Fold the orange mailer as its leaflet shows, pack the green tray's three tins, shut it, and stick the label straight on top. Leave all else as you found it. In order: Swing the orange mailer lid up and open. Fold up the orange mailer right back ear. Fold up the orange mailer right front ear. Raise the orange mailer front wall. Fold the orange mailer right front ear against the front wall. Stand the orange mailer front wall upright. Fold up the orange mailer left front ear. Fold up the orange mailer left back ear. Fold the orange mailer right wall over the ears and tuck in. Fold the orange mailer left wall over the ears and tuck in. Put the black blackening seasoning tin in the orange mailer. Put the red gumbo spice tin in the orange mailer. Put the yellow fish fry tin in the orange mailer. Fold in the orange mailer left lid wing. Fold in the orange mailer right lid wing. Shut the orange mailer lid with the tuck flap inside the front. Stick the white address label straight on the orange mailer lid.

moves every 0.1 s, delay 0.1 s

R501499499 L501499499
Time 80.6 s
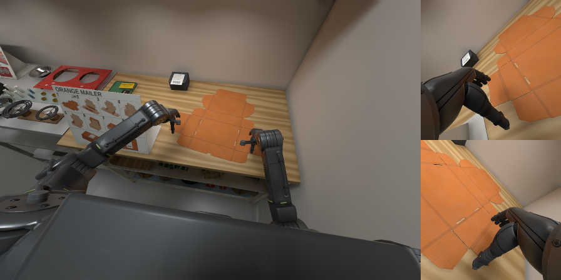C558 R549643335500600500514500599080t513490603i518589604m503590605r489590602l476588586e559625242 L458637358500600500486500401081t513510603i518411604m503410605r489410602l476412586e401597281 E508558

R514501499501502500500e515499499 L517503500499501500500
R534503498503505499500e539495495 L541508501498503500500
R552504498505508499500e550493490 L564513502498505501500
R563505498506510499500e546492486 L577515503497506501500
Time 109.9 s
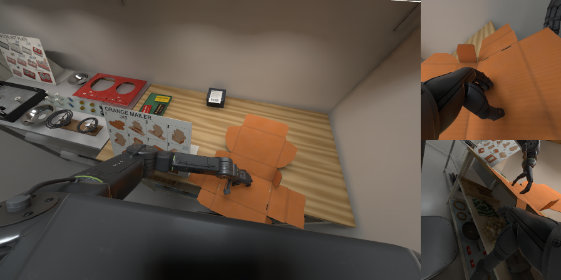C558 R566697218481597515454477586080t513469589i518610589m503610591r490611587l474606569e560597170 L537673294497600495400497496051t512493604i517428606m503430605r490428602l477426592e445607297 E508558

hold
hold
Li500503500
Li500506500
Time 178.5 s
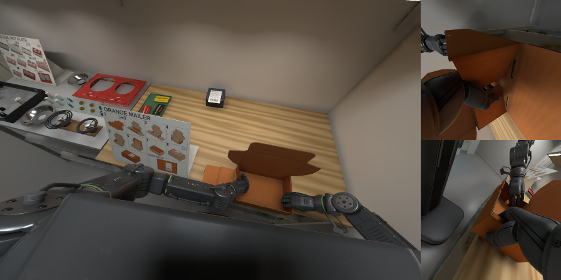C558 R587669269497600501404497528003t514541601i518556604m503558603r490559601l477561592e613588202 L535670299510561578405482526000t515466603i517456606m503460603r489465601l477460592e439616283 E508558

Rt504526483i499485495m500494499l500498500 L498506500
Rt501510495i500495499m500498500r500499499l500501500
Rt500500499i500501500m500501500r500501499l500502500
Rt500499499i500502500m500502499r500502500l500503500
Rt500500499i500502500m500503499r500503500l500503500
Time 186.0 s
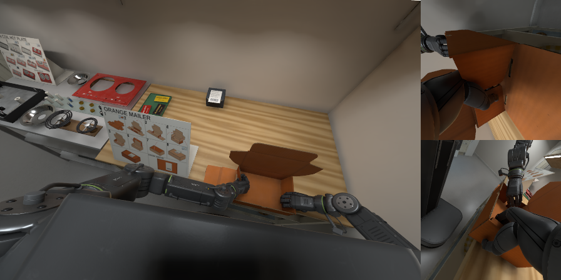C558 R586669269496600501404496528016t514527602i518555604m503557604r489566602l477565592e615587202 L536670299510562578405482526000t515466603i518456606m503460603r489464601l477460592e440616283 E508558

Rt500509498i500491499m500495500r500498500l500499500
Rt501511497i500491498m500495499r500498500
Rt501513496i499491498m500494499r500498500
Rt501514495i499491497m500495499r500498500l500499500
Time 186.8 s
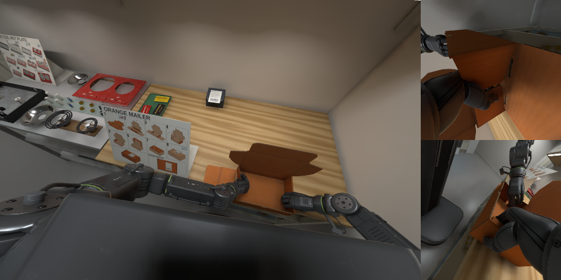C558 R586669268497600501404496528005t514531602i518548604m503549604r490561602l477564592e615587202 L536670299510562578405482526000t515466603i518456606m503460603r489464601l477460592e439616283 E508558

Rt502521491i499489496r500497500l500499500 Lt504465477i498523487m501507495r502503498
Rt503522490i499487495m501494498r500497500l500499500 L497504502t501484493i499510496m501503498r501501499
Rt503524488i500486494m500493497r500497500 L497500502t500501500i500499500m499500500r499500500
Rt503525488r500497499l500499500 L498481500t500501500m499499500r499499500l500499500
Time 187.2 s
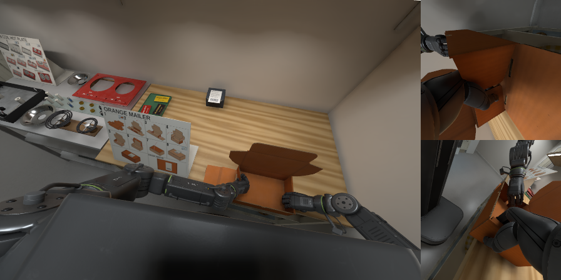C558 R586669268497600501404496528004t514531602i517547605m504549604r490557602l477562592e615586202 L535670299510562578405482526000t515467603i517455606m504459603r489463601l477460592e439616283 E508558

Rt503526487i499485494m500492497r500497499l500499500 L500457497500500499500t500501500i500498500m499499500r499498500l500497500e497491513
Rt503526486i497484493r500497500l500498500 L509445493491499497500t500501500i500498500m500498500r500498500
Rt503527485i498483492m500491496r500498500 L519449490479497494500t499503500i500495500m500495500r499496500l500495500
Rt505528484r500498500l500498500 L531460488467495491500t498510500i500490499m500488500r499482501l500485501
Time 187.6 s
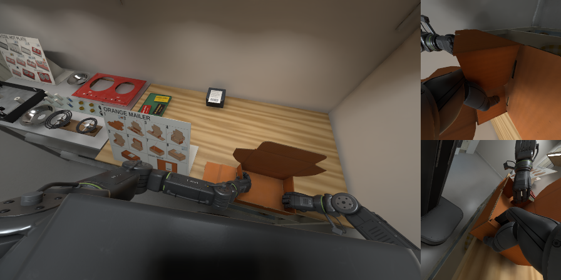C558 R586668268496600501404496528004t513532603i514548605m503549605r490553601l477561592e615586202 L537659297510565575405485526002t516469604i517453606m503457604r488461601l477458592e440613287 E508558

Rt505529483i503480491m501490495r500497500 L540470488459494489500t498511500i500489499m500486501r500483501l499484500
L545476488454494488500t498508501r501489500l500488499
Rt505530482i502479490m501489495r500497500l500498500 L547479488452494487500r502494500l500493499
L550484488456494488500
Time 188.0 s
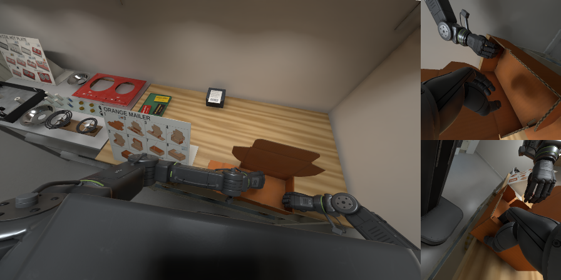C558 R586669268496600501404496528003t513533602i516548605m504549605r490551601l477559592e615586202 L550650293515590541403506521025t513480604i517442605m503443605r488445602l477442592e448611291 E508558

Rt505532481i500477489m501488495r500497499l500498500 L555489489462494489500r501497500
Rt505532479r500497499l500498500 L562498490474496492500m501499501e555493499
Rt505533478i499477488m501488494l500498500 L568507490e565486499
Rt505534477i499476487m500487493l500498500 L562517492494499498500e563485495
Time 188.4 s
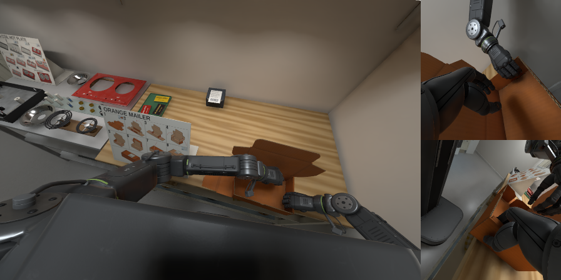C558 R586669268496600501404496528003t514533602i517548606m505548605r489549601l477557592e615586202 L568648288523597504403523510026t513480605i517441605m503441605r489441602l477439592e464608291 E508558

L549523494e553488489
Rt505535476i499475486r501497499l500497500 L530524496e535494488
Rt505536475i498474486m498486493 L514520498
R498502499 L504518499
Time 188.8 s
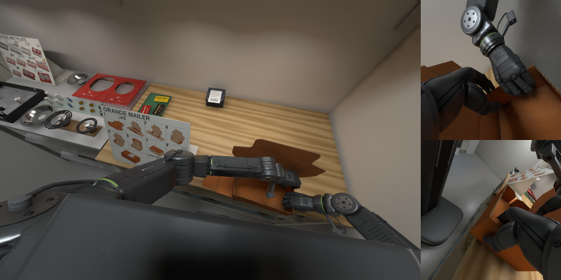C558 R585669268496600501404496528002t515533602i518548606m506548605r490549601l477554592e614586202 L583655286524597500403524509027t513480605i517441605m504441606r489441602l477439592e477605289 E508558

R498503499t505536474m499486492l500497499 L500516500
R499504500 L498517500
Rt505537474i498475486m502488494r500498500 L498518500
L499518500i501499502
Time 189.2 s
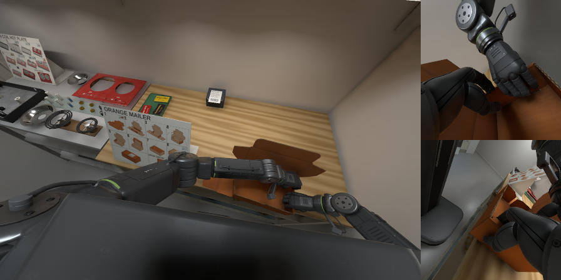C558 R586669269497600502404496528002t514532603i518547605m502547605r490548601l477551591e615587203 L585657287526596501404526509026t513480605i517442604m504441606r489441602l477439592e479606288 E508558

hold
Rm500486493r500497499
hold
L498511501i502498503
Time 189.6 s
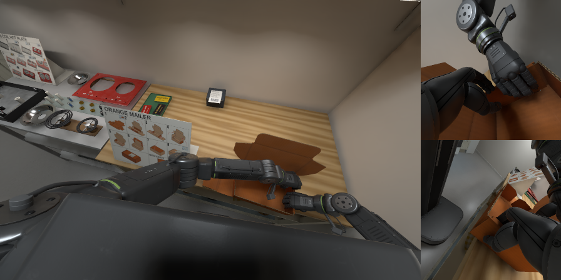C558 R587669269497600502404496528002t514532602i518547606m501548605r490548602l477551591e616587203 L586657287528596500404527508026t513480605i517443604m504441606r489441602l477439592e480606288 E508558

L498504501i502497503
L498497500
L499492500
L499490499
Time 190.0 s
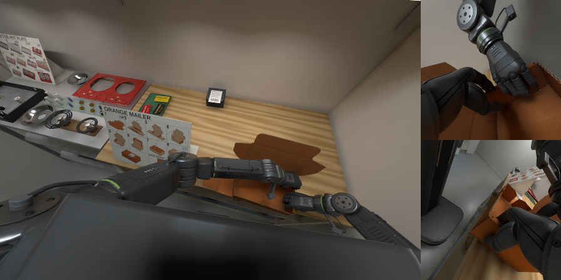C558 R586669268496600501404496528002t514533602i518548606m501547605r489548602l477551591e615587202 L585656287526597501404526508026t513480605i518442606m504441606r489441602l477439592e478606288 E508558

Rt505536476i498474485m504486492
Li500500499
Li499501499
Li499501499
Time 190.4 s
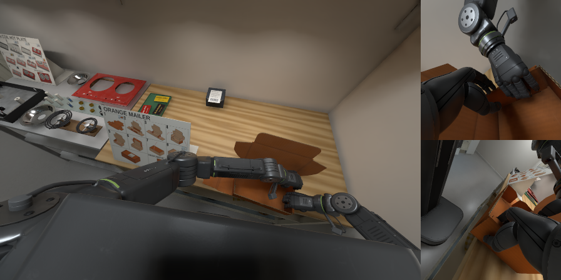C558 R586669269496600501404496528002t514533602i518548606m500547605r489548602l477551591e615587202 L584654286524597501403524509027t513480605i519441606m504441606r489441602l477439592e478605289 E508558

hold
L499500500
Rt503532481i498477488r500498500 L498499500
R499501499t501515494i499490496m502495497r500499500 L478489503
R499499499t500499500i500501500m500501500r500501500 L452476507500498500500
Ri500501500l500501500 L428474513498490504500
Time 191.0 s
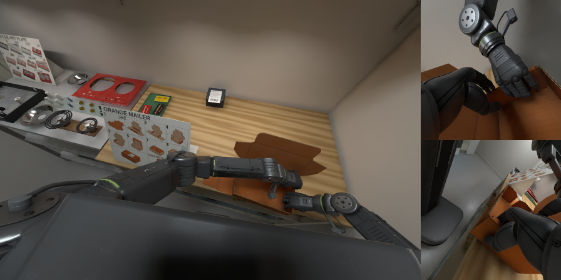C558 R585669268496600501404496528004t515532603i517549606m501548605r489548602l477551591e614587202 L581652287524597501403524509026t513480605i518441606m504441606r489441602l477439592e471606291 E508558

R498499500t500498500i500501500m499501500r500502500l500503500 L414480518496479509500
Rt500498500i500501500m499502500r500502500 L408489522495470514500
R499499499t500496500i500504500m499505500r500505500l500505500 L406496524494464516500
Rt499489501i500510499m499510499r500508500l500510501 L408500527494462517500e439506488
